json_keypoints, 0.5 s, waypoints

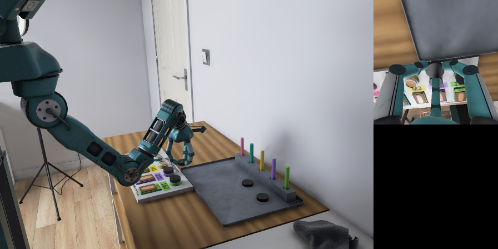R 526 163 71, 1 0 -100, -62 -78 0, 35, tips 0 -27 152, 20 12 151, -24 14 152. Base. Camera 170 -941 618, 31 89 -32, 94 -34 -6
{"arm": {"points": [525.2, 162.8, 191.5, 543.4, 184.1, 71.6, 509.0, 140.9, 71.4], "thumb": [0.0, -27.0, 151.8], "index": [20.4, 11.8, 151.3], "middle": [-23.6, 13.6, 152.1]}, "base": [0.0, 0.0, 0.000]}

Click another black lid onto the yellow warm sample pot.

{"arm": {"points": [470.2, 240.8, 190.0, 483.3, 256.4, 70.1, 458.3, 225.0, 70.0], "thumb": [0.0, -10.0, 144.8], "index": [2.9, 1.3, 142.3], "middle": [-1.5, 0.6, 140.6]}}
